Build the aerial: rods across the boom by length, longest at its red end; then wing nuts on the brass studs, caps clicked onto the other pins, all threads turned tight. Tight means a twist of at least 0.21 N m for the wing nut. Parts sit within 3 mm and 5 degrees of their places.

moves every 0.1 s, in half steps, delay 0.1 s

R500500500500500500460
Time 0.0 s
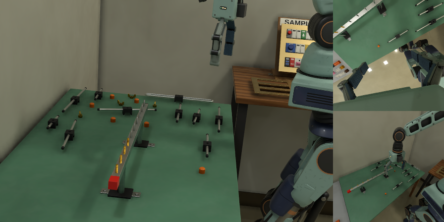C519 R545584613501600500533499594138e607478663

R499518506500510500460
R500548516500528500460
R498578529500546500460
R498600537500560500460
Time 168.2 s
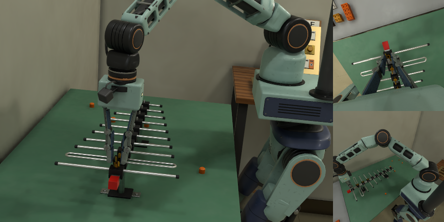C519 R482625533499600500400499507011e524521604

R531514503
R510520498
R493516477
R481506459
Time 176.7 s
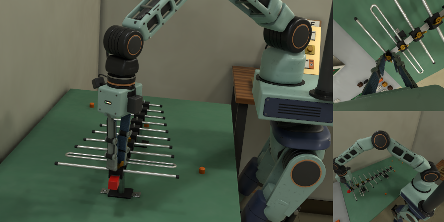C519 R481630533500600500548500588026e531520593

hold
R500486500500498500508
R502462502
R513444513500498500500
R534444535500496500500
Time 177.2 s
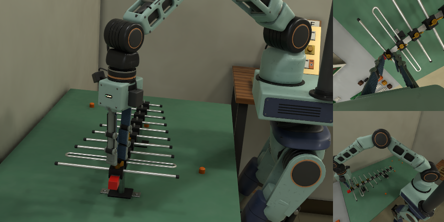C519 R482623534500600500547500588034e533515595

R556458559500490500500
R572480576500486500500
R582498586502486500500
R585510590502486498500
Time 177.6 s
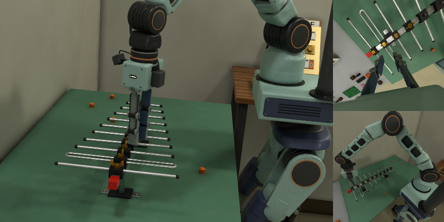C519 R496618549499600500539501592034e543498606

R583522590502486498500e536452553
R583532588502486498500
R582540584502484498500
R580546583502484498500
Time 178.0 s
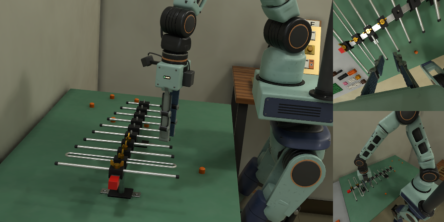C519 R515624568499600500528501596034e552489616

R575552580502486500500
R575560580502488500500
R566562569502490498500
R559564563502490498500
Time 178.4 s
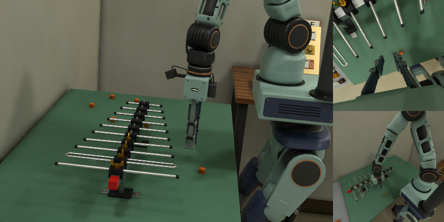C519 R530636585499600500519500598034e554487618

R548556549502490500500
R532540532
R516522517500498500500
hold
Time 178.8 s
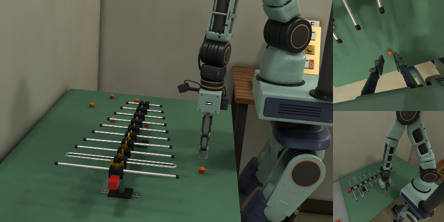C519 R538646593500600500514500599034e552490612

hold
hold
R498530500
R498558502
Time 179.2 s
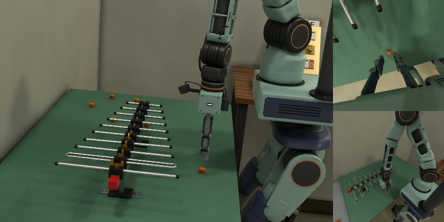C519 R538648593500600500514500599034e550492610

R498560502
R498540500
R500520500
R500506500
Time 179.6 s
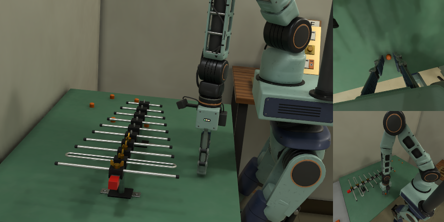C519 R538658593500600500514500599034e545500601

hold
hold
R500500500500500500466
hold
hold
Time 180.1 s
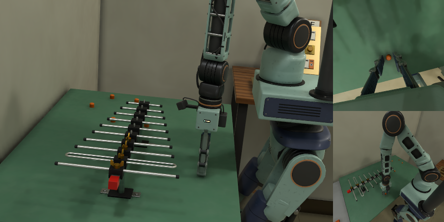C519 R538658593500600500514500599027e545500601

hold
hold
hold
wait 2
R498472500
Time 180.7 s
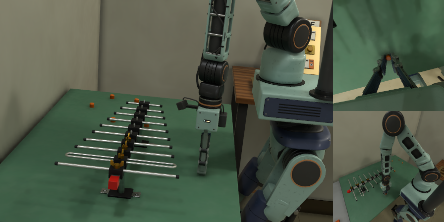C519 R538658593500600500514500599017e545500601

R492442502
R477416505
R455406508
R433408513502500498500
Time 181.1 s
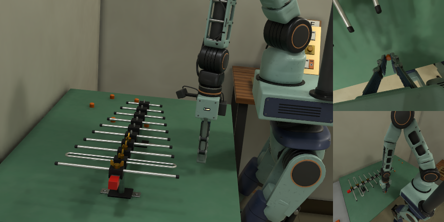C519 R534644594499600500514500599017e552488619

R421418515
R407430516
R401442518
R393454517
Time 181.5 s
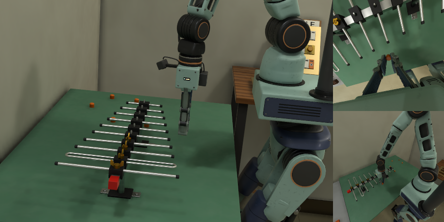C519 R516627597500600500514500599017e554485632

R393464517e467514526
R398474518
R410484518
R435492512
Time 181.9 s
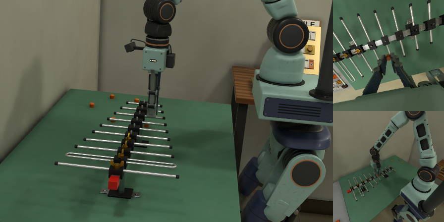C519 R494619601501600500514500599017e546489636

R459496507
R482498504
R494500501
hold
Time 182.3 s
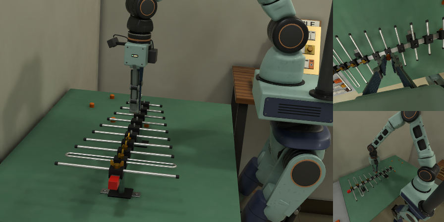C519 R486619602500600500514500599017e543491637

hold
hold
hold
R502522498
R503542497
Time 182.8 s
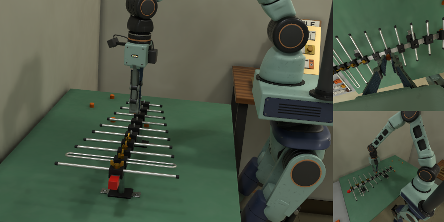C519 R486620602500600500514500599017e542491636

R502544498
R500532500
R500520500
R500512500
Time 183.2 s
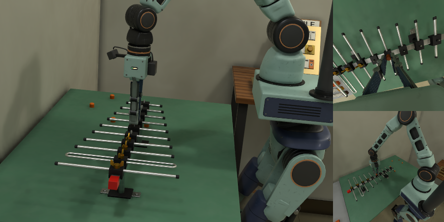C519 R486628602500600500514500599017e538494635

R500506500
hold
hold
R500500500500500500510
hold
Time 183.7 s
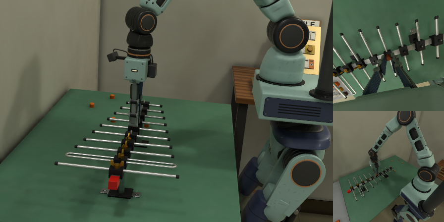C519 R486629602500600500514500599017e538495635

hold
hold
R500498500
R500486500
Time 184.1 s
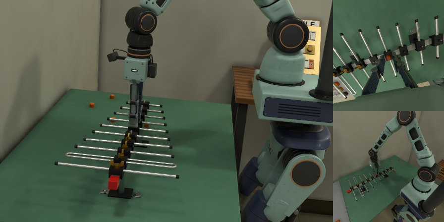C519 R486629602500600500514500599027e538495635

R502474498
R502480500
hold
hold
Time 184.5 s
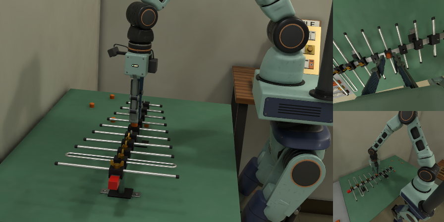C519 R487625602500600500514500599027e540493635

R500500500500500500473
hold
hold
hold
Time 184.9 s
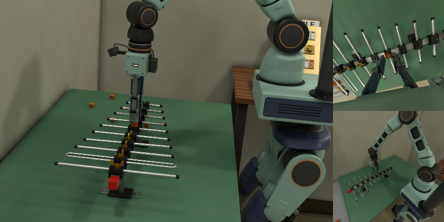C519 R487625602500600500514500599016e540493635

hold
hold
R500502500
R500508500
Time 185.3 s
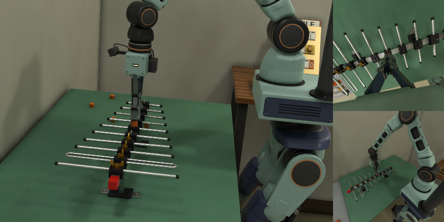C519 R487625602500600500514500599000e540493635

R500512500
R500508500
hold
hold
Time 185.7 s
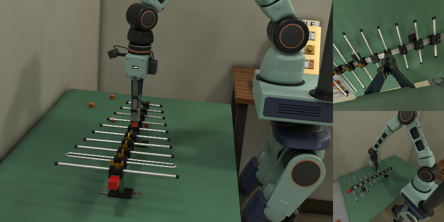C519 R487626602500600500514500599000e539493635

R500512500
R500520500
R500526500
R500532500
hold
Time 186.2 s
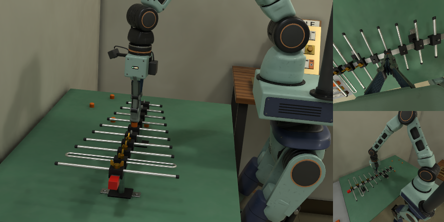C519 R486627602499600500514500599000e539494635

hold
R500510500
R498490502500500498528
R495468515
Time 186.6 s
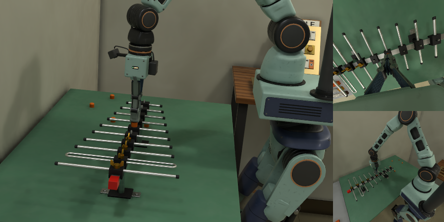C519 R486627602500600500514500599000e539493635

R491452535
R481460570500498500500
R469478603
R465496620500498500500
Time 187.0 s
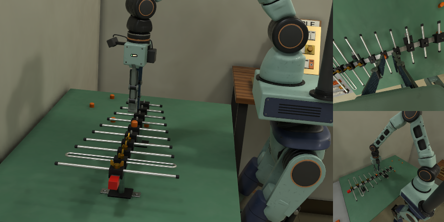C519 R483619613500600500513500599034e544490642

R464512625e489512560
R465526622e478520560
R467532620502498500500e475526555
R467540618
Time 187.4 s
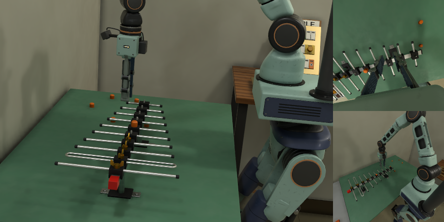C519 R475622640500600500513500599034e540494655

R467546618502498502500
R467554612500498502500
R470558605
R472564598502498500500
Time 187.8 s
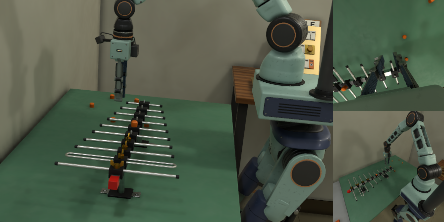C519 R468632665500600499511501599034e533505668

R475562583
R482548559
R490532537
R495516515
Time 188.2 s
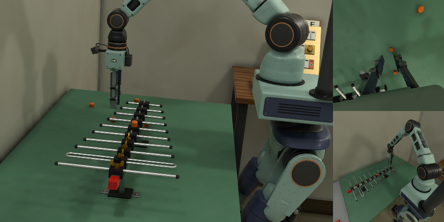C519 R464644681501600500510500599034e528515675

R498504502
hold
hold
R498530500
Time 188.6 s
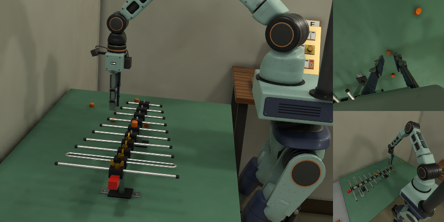C519 R463645682500600500510500599034e528515675

R498558500
R500562500
R500542500500500502500
R500522500
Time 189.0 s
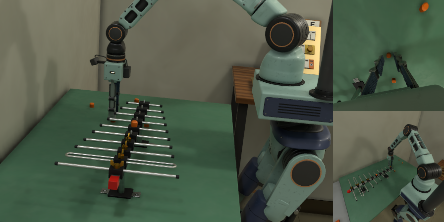C519 R463656682501600500510500599034e523522676

R500508500
hold
hold
R500498500500500500466
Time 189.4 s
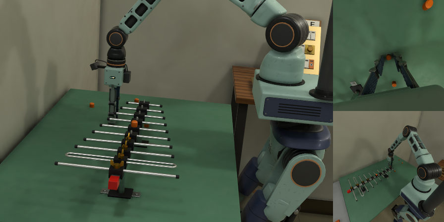C519 R463658682500600500510500599034e523523676

hold
hold
hold
hold
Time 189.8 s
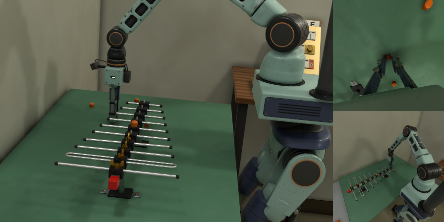C519 R463658682500600500510500599017e523522676

hold
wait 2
R502470498
R504436491
R509406476e538438488
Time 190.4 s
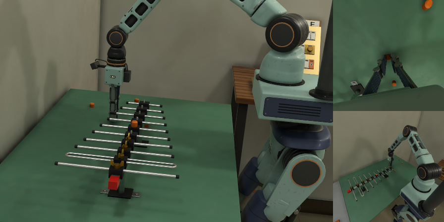C519 R463653682500600500510500599017e526518675

R515398458
R523404438
R531416415
R536432402
